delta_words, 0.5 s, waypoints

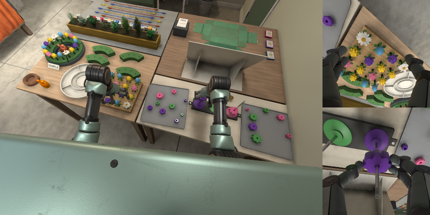R 251 699 411, 2 95 30, -100 1 3, 48, tips 0 -33 146, 12 33 147, -12 31 147. L -247 643 363, -4 99 11, -94 0 -34, 112, tips 0 65 145, 12 -64 147, -12 -64 147. Base. Camera 815, 0 90 44, 100 0 0

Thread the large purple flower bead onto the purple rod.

R down 58 tipaway 0 close 14t500512498i500490498m500492499 L up 1 close 1t500500500i500499500m500499500 B500499500
